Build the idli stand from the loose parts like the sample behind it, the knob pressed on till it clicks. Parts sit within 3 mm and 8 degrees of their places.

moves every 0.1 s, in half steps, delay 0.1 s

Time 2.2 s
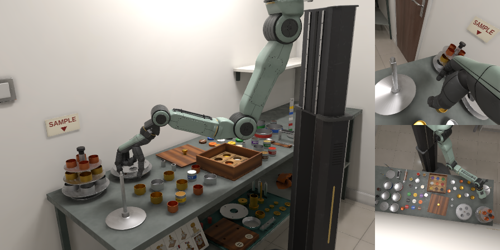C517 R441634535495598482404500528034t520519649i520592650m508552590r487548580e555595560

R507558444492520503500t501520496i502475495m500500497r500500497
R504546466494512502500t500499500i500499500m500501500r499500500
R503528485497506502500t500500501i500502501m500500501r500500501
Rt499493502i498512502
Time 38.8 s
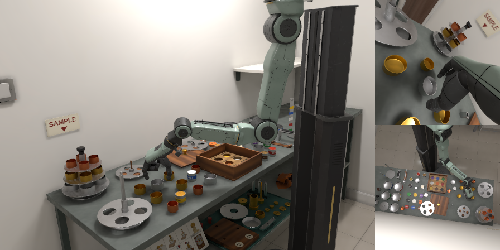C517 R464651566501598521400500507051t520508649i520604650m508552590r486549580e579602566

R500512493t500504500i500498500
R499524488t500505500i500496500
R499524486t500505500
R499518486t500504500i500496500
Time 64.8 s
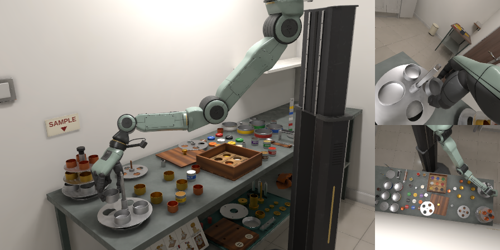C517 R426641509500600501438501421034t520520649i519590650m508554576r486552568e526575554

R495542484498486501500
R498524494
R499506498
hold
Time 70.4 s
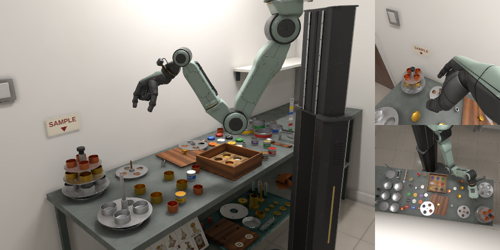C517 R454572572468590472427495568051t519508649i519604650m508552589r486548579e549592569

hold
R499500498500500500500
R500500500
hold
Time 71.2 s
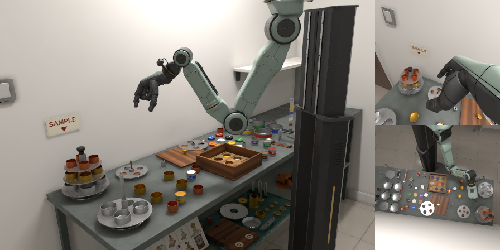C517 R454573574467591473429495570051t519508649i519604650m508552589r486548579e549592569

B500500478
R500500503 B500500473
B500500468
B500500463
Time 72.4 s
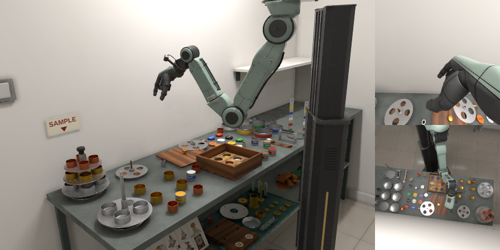C517 R466573634460591487460495591051t519508649i519604650m508552589r486548579e553592593

B500500433
R501498502 B500500432
B500500431
R500500500 B500500431
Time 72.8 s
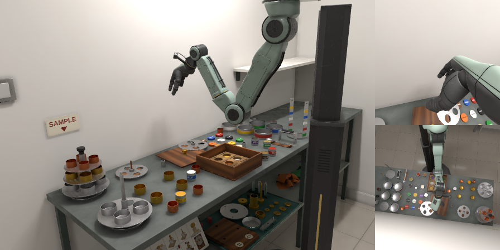C517 R482573663458591496480495598051t519508649i519604650m508552589r486548579e558592605

B500500431
B500500432
B500500433
B500500434
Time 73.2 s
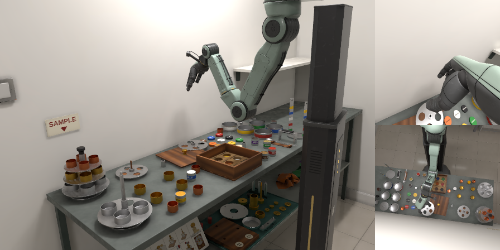C517 R505573689458591505501495600051t519508649i519604650m508552589r486548579e566592616

B500500436
B500500438
B500500441
B500500444
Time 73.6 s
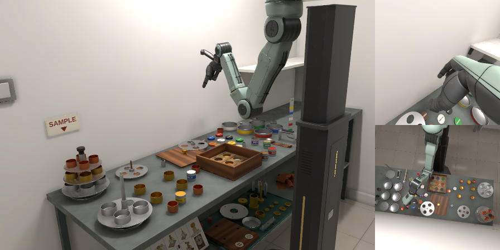C517 R530573708459591513520495598051t519508649i519604650m508552589r486548579e576592625

B500500448
B500500452
R499500498 B500500457
B500500461
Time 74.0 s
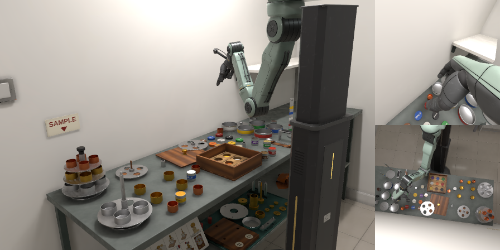C517 R552573720462590519535495593051t519508649i519604650m508552589r486548579e585592630

B500500465
B500500470
B500500476
R497500500 B500500482
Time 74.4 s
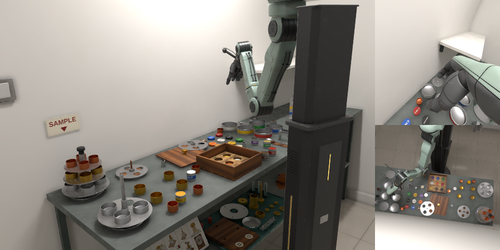C517 R567573725464590523545495589051t519508649i519604650m508552589r486548579e592593633

B500500487
B500500492
hold
hold
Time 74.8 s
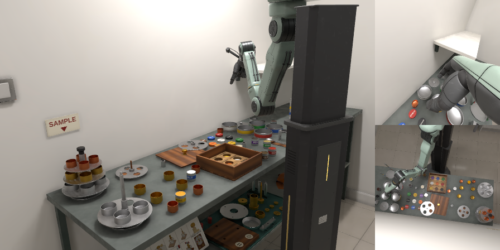C517 R572573727465591524548495588051t519508649i519604650m508552589r486548579e594592634

hold
R500502500
R500510500e500510500
R500522500e500524500
R500536500e500536500
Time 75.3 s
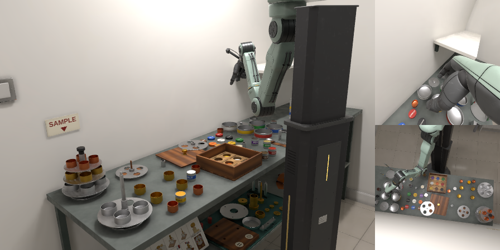C517 R572574727465591524548495588051t519508649i519604650m508552589r486548579e594593634

R500548500e501544494
R500550500e502546493
R500546500e502544496
R500542500e500542500
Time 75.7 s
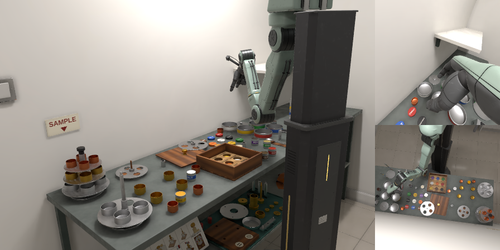C517 R572585727465591524548495588051t519508649i519604650m508552589r486548579e594602633

R502542499e500542500
R500540500e501540502
R500540500e500540500
R500538500e500540500
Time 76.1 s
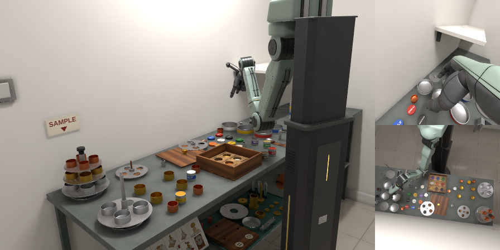C517 R572594727465591524548495588051t519508649i519604650m508552589r486548579e594612632

R500538500e501540502
R500536500e500540503
R500530500e499536508
R500518500e497526510
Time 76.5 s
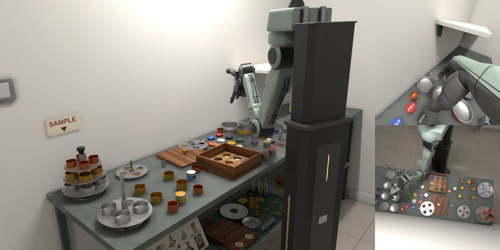C517 R572603727465591524548495588051t519508649i519604650m508552589r486548579e594621633

hold
hold
hold
hold
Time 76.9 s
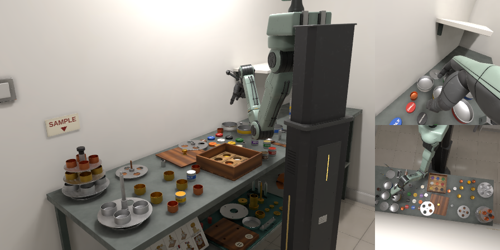C517 R572604727465590524548495588051t519508649i519604650m508552589r486548579e594624634

hold
R511510517
R524522535
R536532553
R547538568502502499500
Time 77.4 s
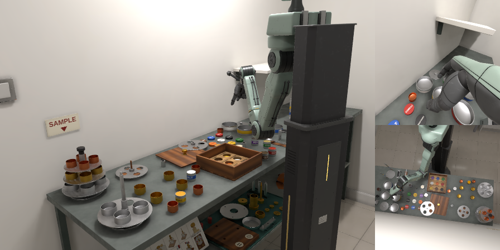C517 R574606730465591524547495588051t519508649i519604650m508552589r486548579e595624635

R550544575
R551546577502502496500
R552546578
R552544578503504498500
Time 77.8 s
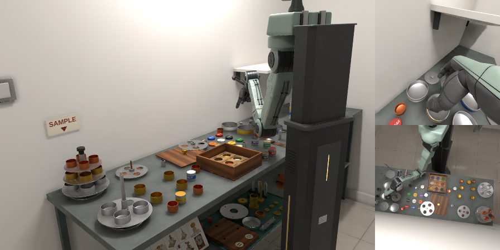C517 R585615746467591524548495588051t519508649i519604650m508552589r486548579e600622639

R552546578503504498500
R552546578
R554544580503504498500
R552544578504504495500
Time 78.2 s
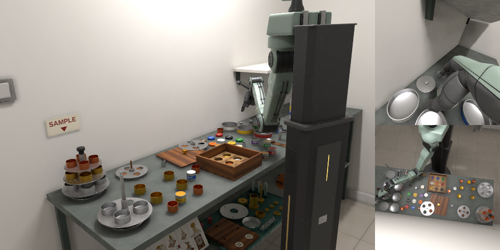C517 R596626764468591525549494587051t519508649i519604650m508552589r486548579e604618646

R552546578
R551546577503502498500
R550542572503504498500
R545540566
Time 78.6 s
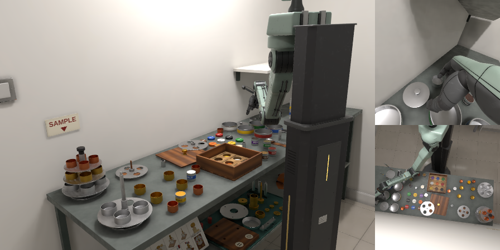C517 R608636781470592526550492586051t519508649i519604650m508552589r486548580e609610656

R539538558503502498500
R532536549502502496500
R528534544
R522532536503502498500
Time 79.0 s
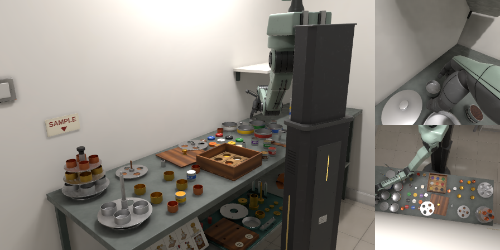C517 R617645794472592526551491586051t519508649i519604650m508552589r486548580e613600666

R517532525
R508526514
hold
hold
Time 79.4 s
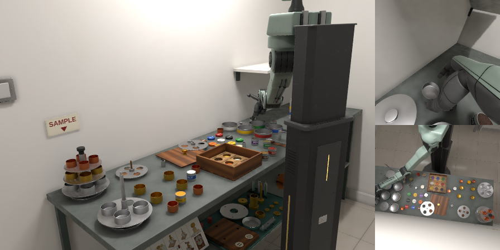C517 R621651800472592527551490585051t519508649i519604650m508552589r486548579e615593672

hold
hold
hold
R497512502t500503500i500499500
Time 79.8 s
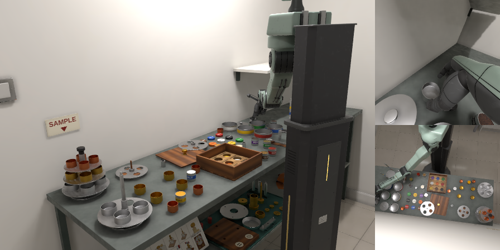C517 R621651800473592528551490585051t519508649i519604650m508552589r486548579e615593672

R491524502t500505500i500498500
R488524501
R490518503t500504500i500498500
R494512502t500504500i500497500
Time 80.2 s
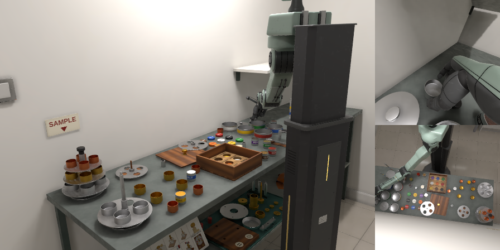C517 R619656801473592528551490585046t519512649i519603650m508552589r486548579e614591673

R498508501t500504500
R500504500t500504500i500498500
R500504500t500504500i500497500
Rt500504500
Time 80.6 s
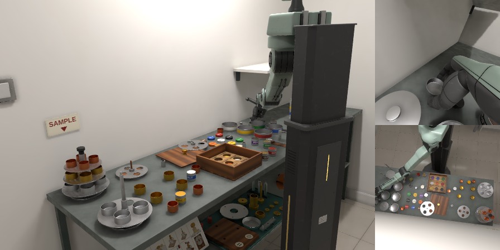C517 R618658801473592528551490585040t519517649i519600650m508552589r486548579e614590674

Rt500504500i500496500
Rt500504500i500496500
Ri500496500
Rt500503500i500494500
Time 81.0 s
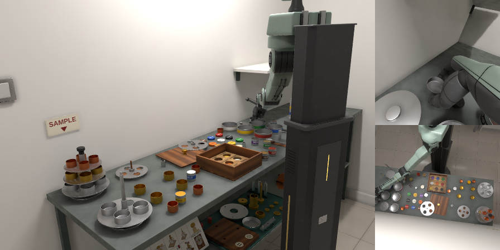C517 R618658801473592528551490585033t519521649i519595651m508552589r486548579e614589674

Rt500500499i500497499
Rt501505499i501495499m500500498r500500499
Rt501509499i502492499m500500496r500500496
Rt501511499i501491499
Ri501490499m500500496r500500496
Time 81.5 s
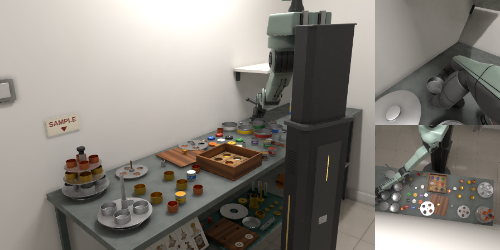C517 R618658801473592528551490585032t520522649i520593650m508552586r486548577e614589674

Rt501510499m500500496r500500497
Rm500500496r500500497
R500496500m500500496r500501497
R500476500
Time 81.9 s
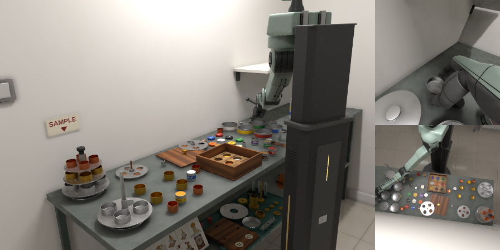C517 R618658801473592528551490585031t520522649i520593650m508552582r486549573e614589674

R498458497m500500496r500501497
R486452485
R473454475m500501497r500501497
R468456471
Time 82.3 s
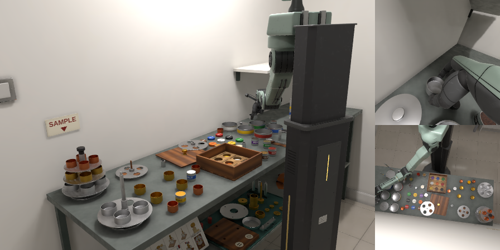C517 R616649799473592528552489585031t520522649i520593650m508552577r486550570e613594671

R463460465500496500500
R451466452498492501500m500501499r500501499
R439472441498490501500
R428472432498486501500
